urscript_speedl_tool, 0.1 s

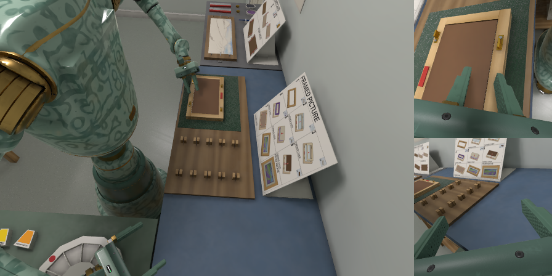R -128 660 134, 76 18 62, 63 -1 -78, 110. L -38 734 852, 32 67 -67, -88 47 5, 35. Base. Camera 799, 3 80 60, 100 -4 0

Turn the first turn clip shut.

speedl(in_tool([0.000, 0.000, 0.000, 0.00, 0.00, 0.00]), a=5) # right
rq_move(0) # right
speedl(in_tool([0.074, -0.051, -0.101, 0.05, -0.20, -0.34]), a=5) # left
rq_move(198) # left
set_base([0.000, 0.000, 0.00])
